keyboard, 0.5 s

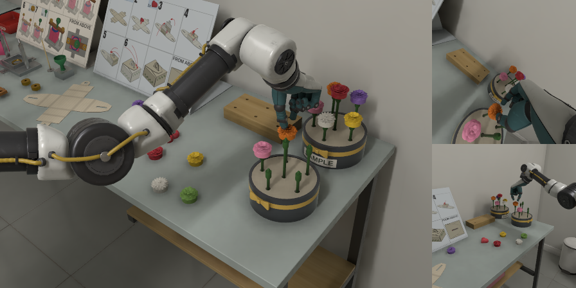R 120 550 789, 0 100 0, 60 0 80, 10, tips 15 29 124, 15 64 125, 6 43 75, -10 40 66, -22 39 59. Base. Camera 725, -3 61 79, 100 5 0

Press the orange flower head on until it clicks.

> f5
